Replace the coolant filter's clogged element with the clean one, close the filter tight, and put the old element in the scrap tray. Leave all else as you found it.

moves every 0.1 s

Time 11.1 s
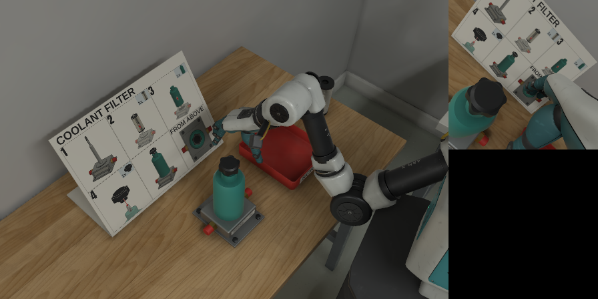C551 R513728432500600501414500552096t515488623i521606624m504606625r487607622l472604602e580742404

R500498498
R500495498
R501489498e501490500
R501480498e503481500
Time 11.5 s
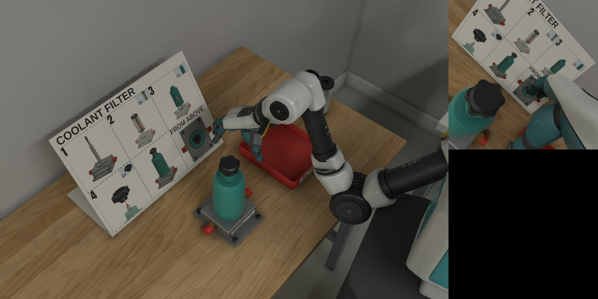C551 R513725432500600500414500552096t515488623i521606624m504606625r487607622l472604602e580741404

R501472498e502474500
R501472498501500500500e500474501
R501475498e500477500
R500478498e501478500
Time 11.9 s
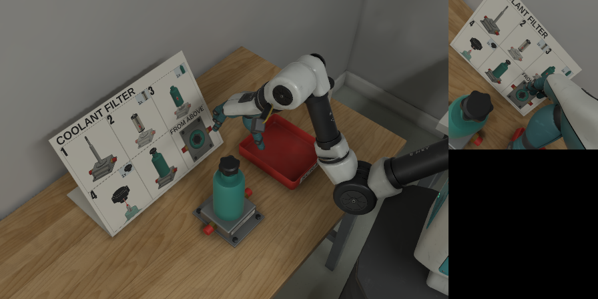C551 R513714431500600501414500552096t515488623i521606624m504606625r487607622l472604602e580730404

R500481499e503480500
R500482499e504480500
R500487498e506484498
hold
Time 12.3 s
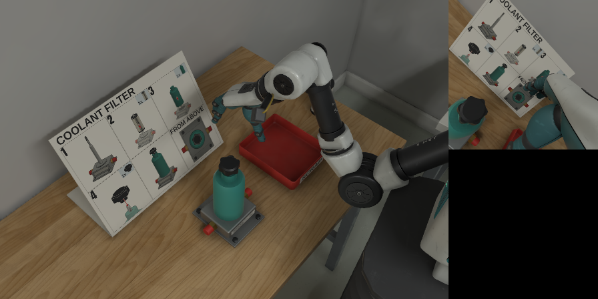C551 R513708431500600501414500552096t515488623i521606624m504606625r487607622l472604602e581722404

hold
hold
hold
hold
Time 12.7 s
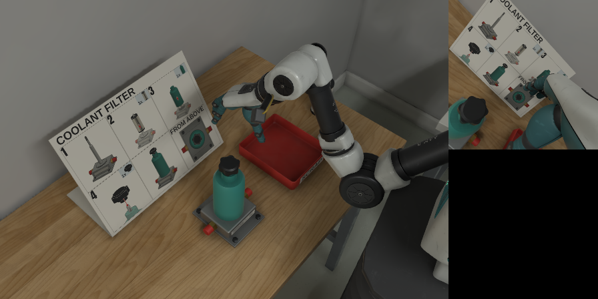C551 R513709431500600501414500552096t515488623i521606624m504606625r487607622l472604602e582722403

R501498499
B497502503
B489507508
R501497496 B480514514
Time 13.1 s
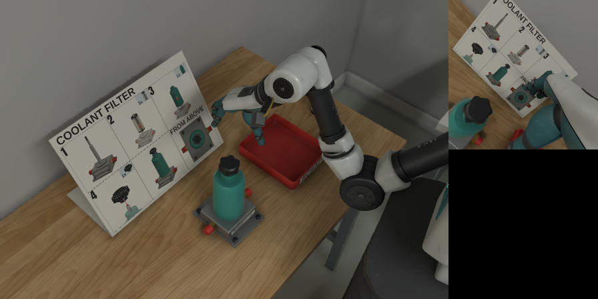C551 R513709428501600501414500550096t515488623i521606624m504606625r487607622l472604602e582722401

B471519521
B464524527
B459527531
B456529533
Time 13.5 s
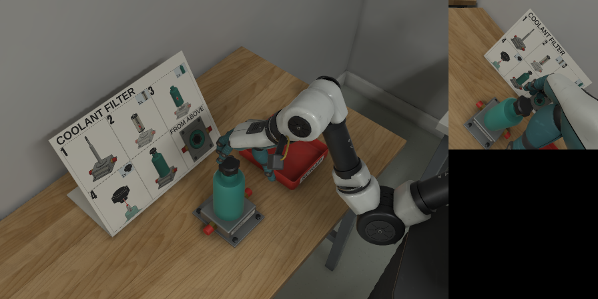C551 R516708399500600501410499543096t515488623i521606624m504606625r487607622l472604602e587722381

B453530534
B454530534
B455529533
B459526530
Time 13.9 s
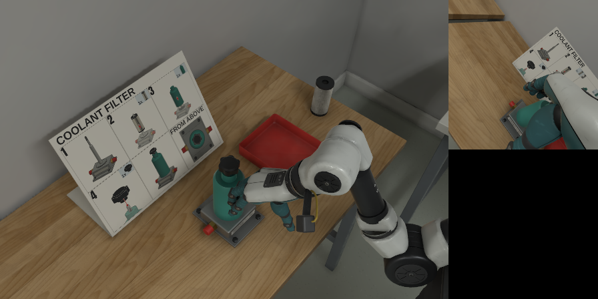C551 R523709369500600501406500533096t515488623i521606624m504606625r487607622l472604602e595722358

B465523526
B472519521
B480513515
B490506507
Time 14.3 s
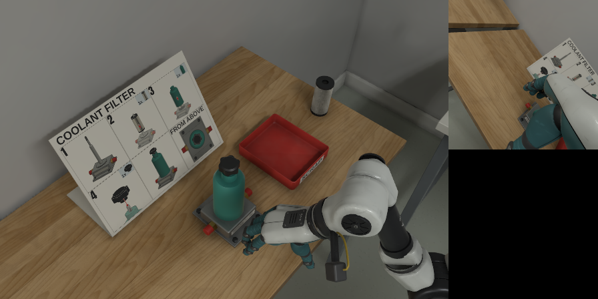C551 R529708351500600502404499528096t515488623i521606624m504606625r487607622l472604602e602722343

hold
hold
hold
hold
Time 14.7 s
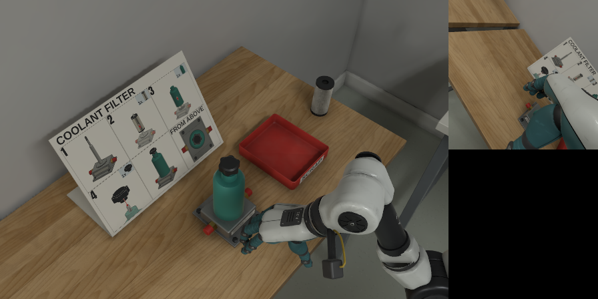C551 R528709353500600501404500528096t515488623i521606624m504606625r487607622l472604602e602722343

hold
hold
hold
hold
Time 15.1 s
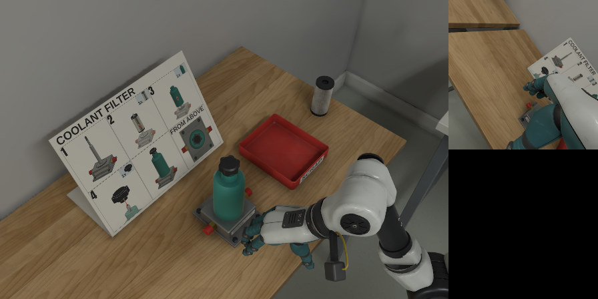C551 R529709352500600501404500528096t515488623i521606624m504606625r487607622l472604602e602722343

hold
hold
hold
Rr500499500
Ri501500500m501500500r500480501l501492504
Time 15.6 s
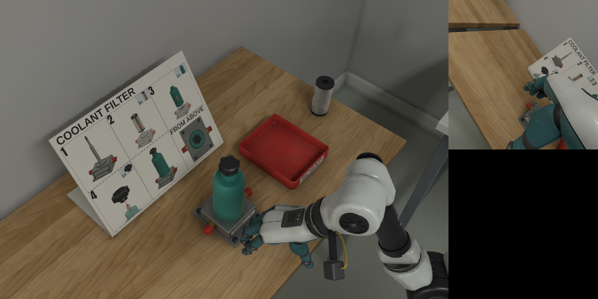C551 R529709352500600501404500528096t515488623i521606624m504606625r487606622l472604602e602722343

Ri502500500m502500500r501448487l503463506
Ri502500500r502439457l507440486
Rr502461448l506449460
Rr502489463l506477456
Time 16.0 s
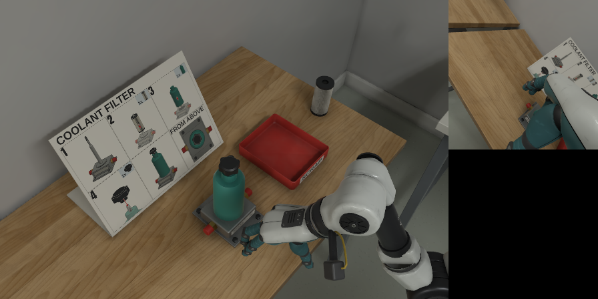C551 R529709352500600501404500528096t515488623i523605624m506606625r489540581l479542587e602722343

Rr501499489l501497473
Rr500500498l500501490
R501498501501500500500t500505501i500493501m500494500r500500497l500500496
R499497511505501502500t500512501i500485501m500488500
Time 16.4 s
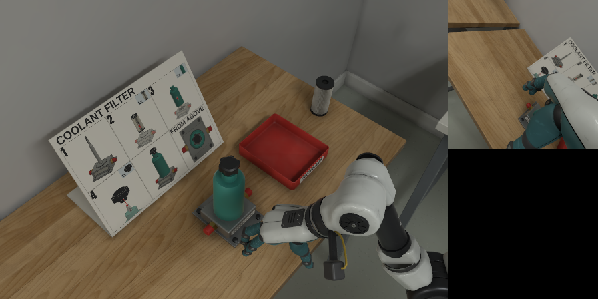C551 R529709353500600502404500528096t515489623i523603625m506605625r490540568l479539560e602722343

R498495524511502503500t500514501i500486501m500488500l500500499
R498493541519504504500t500508500i501496500m500490500
R499491553525505504500t500505500i501498500m500495500
R502492559528507501500t500504500m500499500
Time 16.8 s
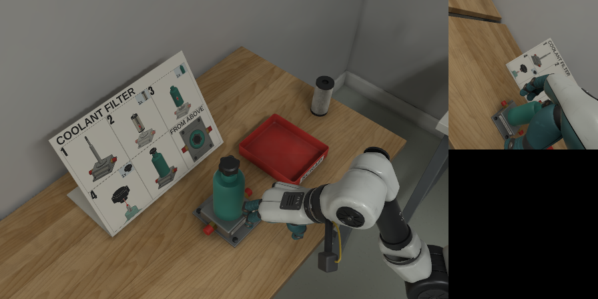C551 R528707366496598521405490531074t515502624i524591626m506591625r490540566l479539559e604723348

R506493560529509497500t500513500i499493500m500496500r500500498l500500498
R511495560531512491500t500504500i499499500m500498500r499500500l501500500
R515498558532514486500t500497500i500501500r500500501l500500501
R518497552534514481500r500500501
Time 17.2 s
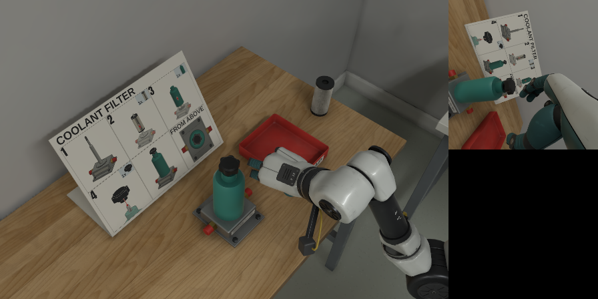C551 R532704396513578562409484539065t515508624i523588626m506589625r490540566l479539559e605724351

R519494546536513477500
R516487536536510475500
R511481528535506473500
R504474520535502472500
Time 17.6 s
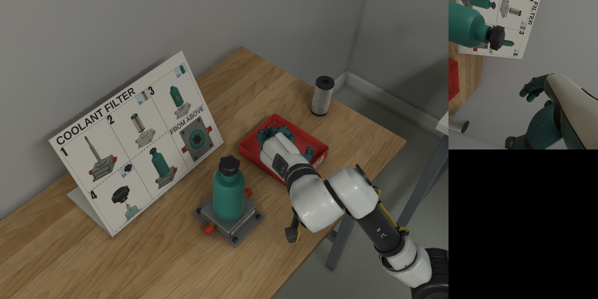C551 R540698414543530585412494547069t515505624i524589626m506589625r490540566l478539560e607725346

R498469516535500471500
R493466512534499470500
R489465509533499469500
R487466507532501468500
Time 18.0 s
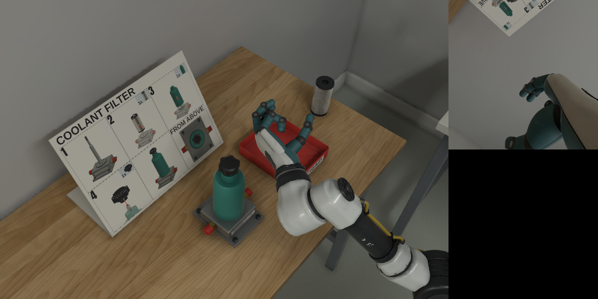C551 R537683420543469585413510548069t515505624i524589626m506589625r490540566l478539560e607726346

R488470506530503469500
R488474504529507468500
R489479503528511468500
R489483502527515469500
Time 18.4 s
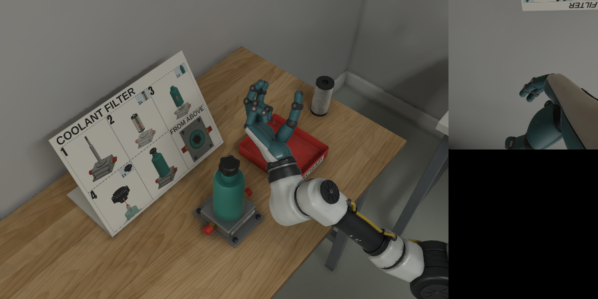C551 R531670422523422559427526563069t515505624i524589626m506589625r490540566l478539560e607726352

R490487500527518470500
R489490496526520472500
R488492491526521473500
R485494485527521475500
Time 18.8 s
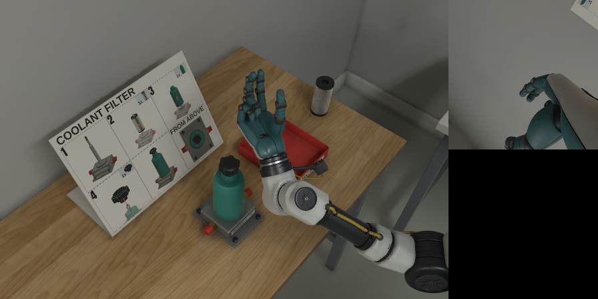C551 R525666419496402522460521589069t515505624i524589626m506589625r490540566l478539560e606724356

R481496478529521476500
R476498468531520476500
R471499460532518477500
R467502454532514479500
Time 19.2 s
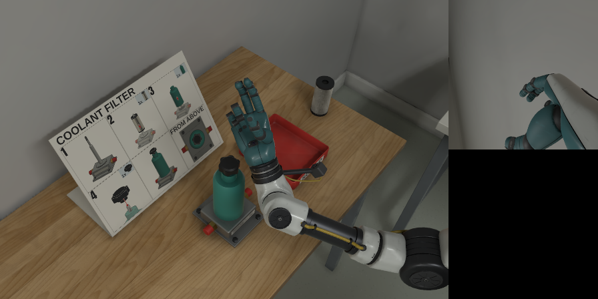C551 R513665407463408486490489599069t515505624i524589626m506589625r490540566l478539560e602722356

R466505451530510481500
R466509448528507483500
R467511448527504484500
R467513448525502485500
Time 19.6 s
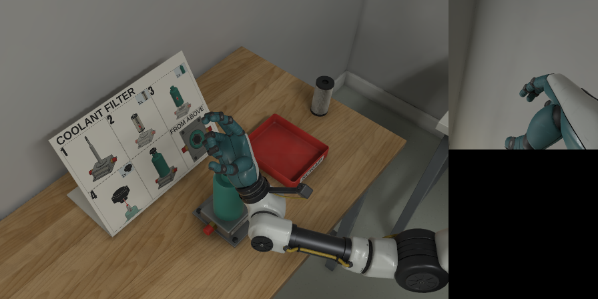C551 R499669388441429462494457590069t515505624i524589626m506589625r490540566l478539560e598718353

R468516448524501485500
R469518447523500486500
R470520447523499486500
R472521448522498485500
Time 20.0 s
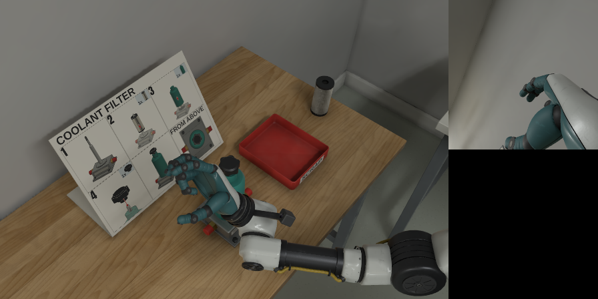C551 R483680364427463442481429568069t515505624i524589626m506589625r490540566l478539560e594714350

R472523448522499484500
R472525450522500484500
R471528451522501483500
R469531456524503479500
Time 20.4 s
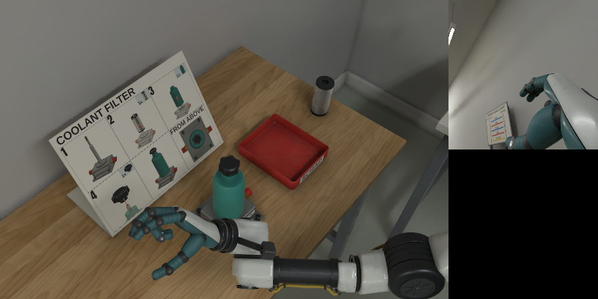C551 R470693343423501436463418544069t515505624i524589626m506589625r490540566l478539560e590709346

R468532463525506477500
R472525479521510480500
R480516493515511485500
R489506501508507491500
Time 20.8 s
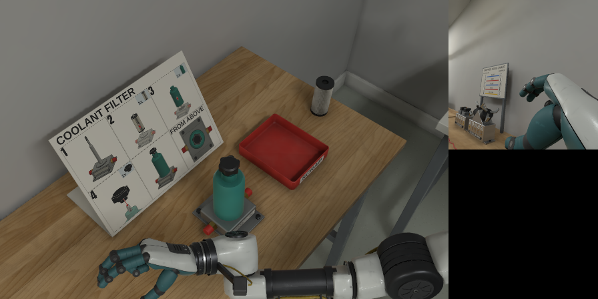C551 R458705334422539451444421526069t515505624i524589626m506589625r490540566l478539560e586703343

hold
hold
hold
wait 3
R502497497
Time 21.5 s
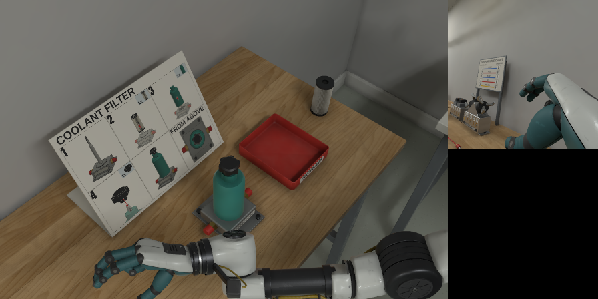C551 R457706334422543454442423525069t515505624i524589626m506589625r490540566l478539560e585702343

R502496497
hold
hold
hold
R501498500500501499500
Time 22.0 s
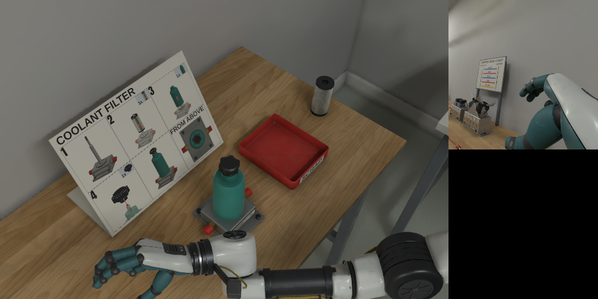C551 R457706334422543454442423526069t515505624i524589626m506589625r490540566l478539560e585702343

R499498504500503498500
R496499512501506496500
R493499521502510494500
R492499530502514491500
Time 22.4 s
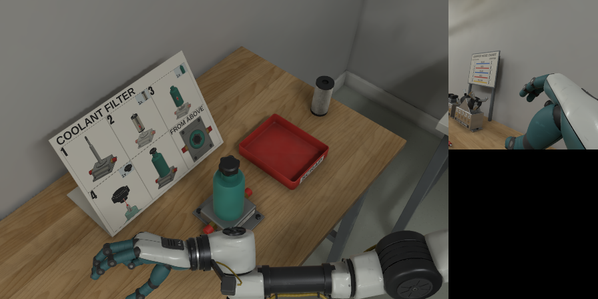C551 R455706339421547460440426530069t515505624i524589626m506589625r490540566l478539560e585701343

R492499535501517489500
R495500537501518488500
R498500536501517488500
R502500533501515489500
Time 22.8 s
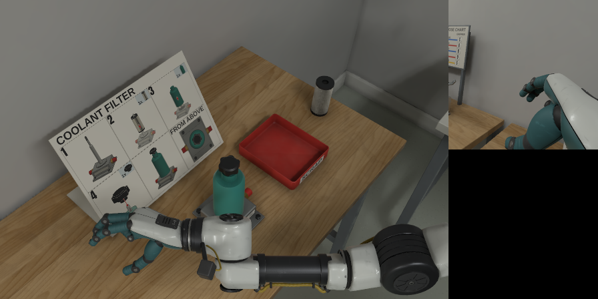C551 R453708355423561480437435544069t515505624i524589626m506589625r490540566l478539560e583698345

R504499527501513490500
R504499518500510492500
R503498510500506495500
R503498503
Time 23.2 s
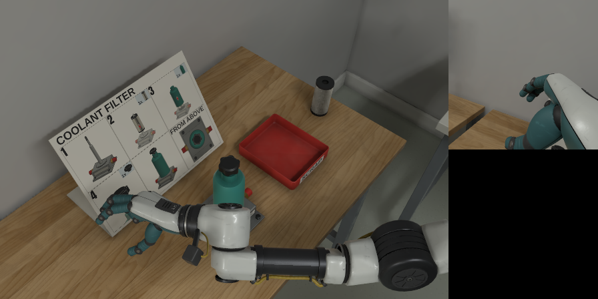C551 R454708365428569490437443553069t515505624i524589626m506589625r490540566l478539560e582696345

R502498500
hold
hold
hold
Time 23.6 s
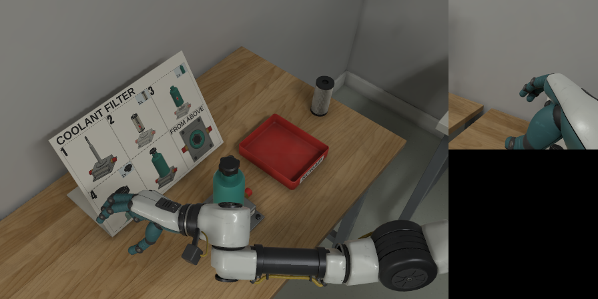C551 R454708365429569490437443553069t515505624i524589626m506589625r490540566l478539560e582696345

R505497511498505498500
R509497526495511495500
R515497543490516492500
R521496554485520490500
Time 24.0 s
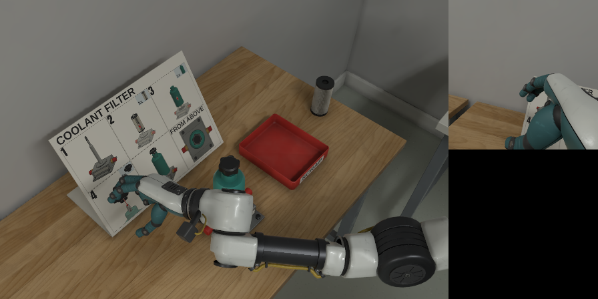C551 R458708378433574494444454569069t515505624i524589626m506589625r490540566l478539560e582696347

R527496560480521490500
R532495559477520491500
R536492558474518495500
R537488556473517500500
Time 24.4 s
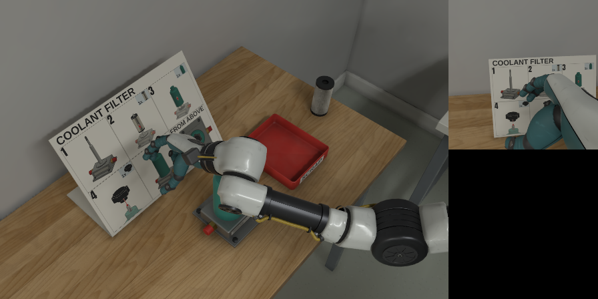C551 R470707400438577487460483590069t515505624i524589626m506589625r490540566l478539560e583697357

R537482554476515507500
R537477551481514513500
R541474545490514516500
R546475535498515515500
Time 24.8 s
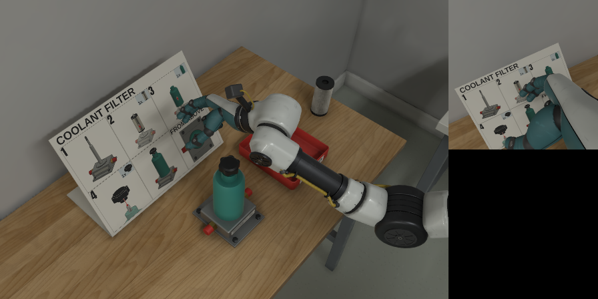C551 R485699421423561482481504598069t515505624i524589626m506589625r490540566l478539560e591705370

R553488514505515505500
R558502495507516493500
R558513480504515483500
R554517476500513480500
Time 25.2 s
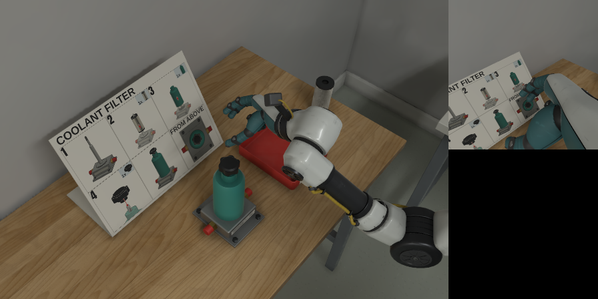C551 R511699422427568505505498600069t515505624i524589626m506589625r490540566l478539560e600717365

R545516478498510482500
R532512484497506487500
R518506491498503492500
hold
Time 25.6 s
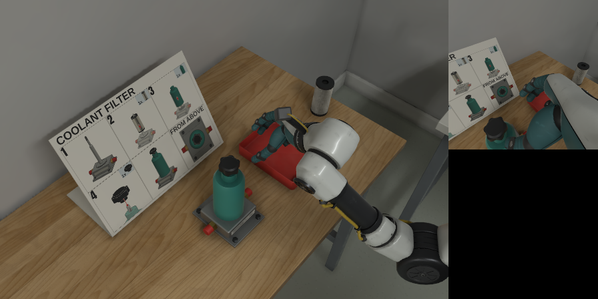C551 R523704417438578508513500599069t515505624i524589626m506589625r490540566l478539560e602721358

hold
hold
hold
R497499498500499496500
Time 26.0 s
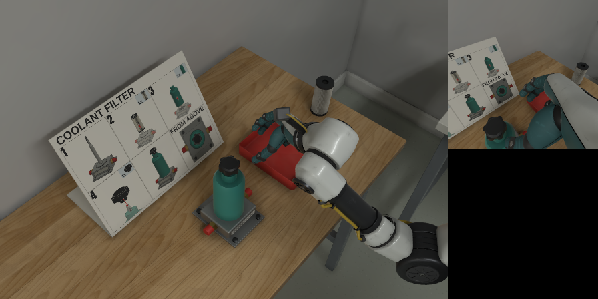C551 R523705417439579508513500599069t515505624i524589626m506589625r490540566l478539560e601720358

R493501498500499491500
R488504497499498486500
R484506496499497482500
R481507496499497478500
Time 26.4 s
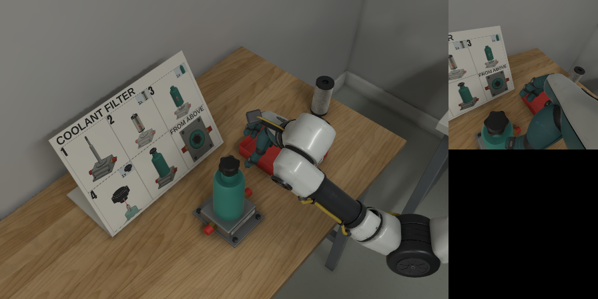C551 R518708416458590505509499600069t515505624i524589626m506589625r490540566l478539560e595714359

R480508496499496476500
R480510496499496476500
R481511496499497478500
R485513496499497482500
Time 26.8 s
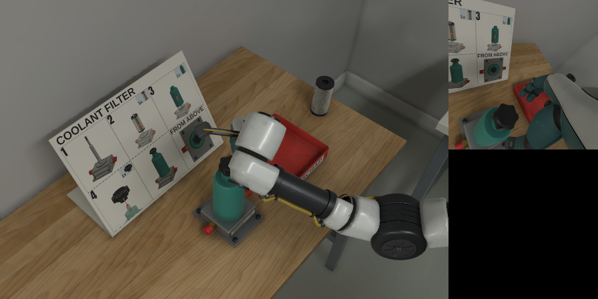C551 R511713415490599501504499600069t515505624i524589626m506589625r490540566l478539560e584699361

R489516497499498486500
R495517498500499492500
R499515499500499497500
R501510499
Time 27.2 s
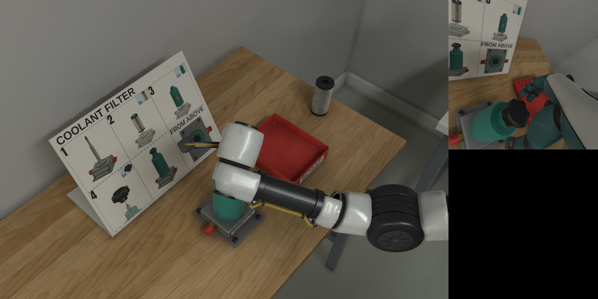C551 R509720415501600500502500600069t515505624i524589626m506589625r490540566l478539560e581692361

hold
hold
hold
R499499498t500505500i500491500m500495500
R498500499t500511500i500489500m500489500
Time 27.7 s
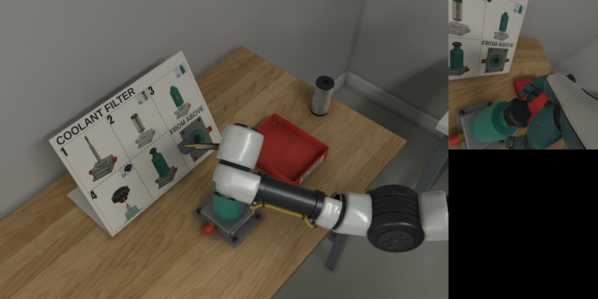C551 R508721415500600500502500600062t515507625i524584626m506586625r490540566l478539560e581692361

R498500499t500512500i500489500m501488500
R500499499t500511500i500488500m501488500
Rt500510500i500494500m500490500
Rt500498500i500498500m500499500
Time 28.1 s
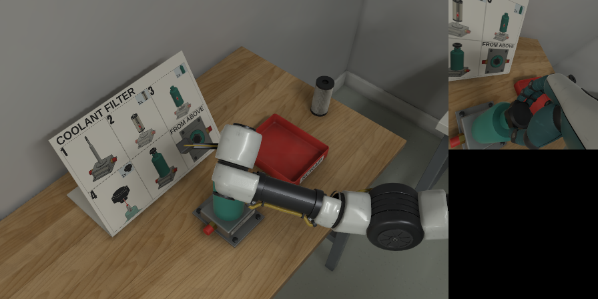C551 R508721415500600500502500600040t515519625i524575626m507574626r490540566l478539560e581692362

Rt500507498i499494498m500496498r500500499l500500499
Rt502523494i498487497m499489496r500500497l501500497
Rt503536488i498480495m499482493
R501498497500497500500i498480495r500500497l501501497
R501498498500483500500t504536487i498476494m500479493r500500497
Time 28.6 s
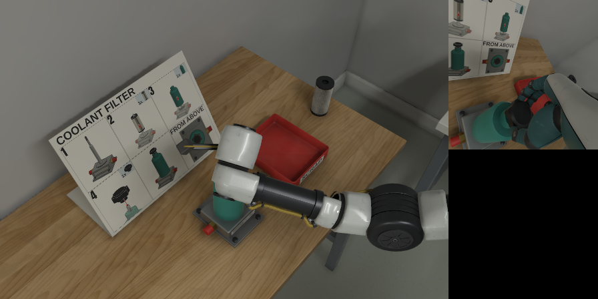C551 R508722415500600500501500600037t515522624i524575625m506574625r490540563l479539557e581692362

R501498498500468500500r500500497l500500498
R501498498500456500500r500500497l500500498
R501498497500448500500t504535487i496477494m499480493r500500497l500500498
R501498497500444500500t503534488i496478494m499481493r500501497l500501498
